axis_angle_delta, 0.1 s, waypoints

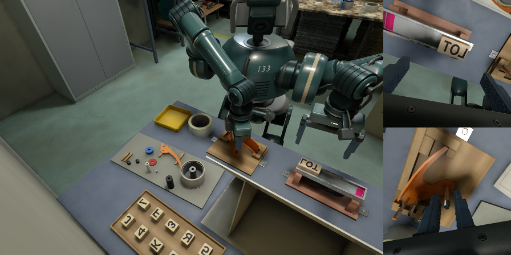R 361 68 916, 0 0 -100, 85 53 0, 20. L 352 301 1009, 0 0 -100, 0 -100 0, 110. Base. Camera 869 229 1513, -59 -40 -70, -49 87 -7

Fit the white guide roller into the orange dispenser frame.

right position: 0.0 0.0 1.9; rotation: 0.29 0.39 0.87 0.8
base: 0.1 0.0 0.0
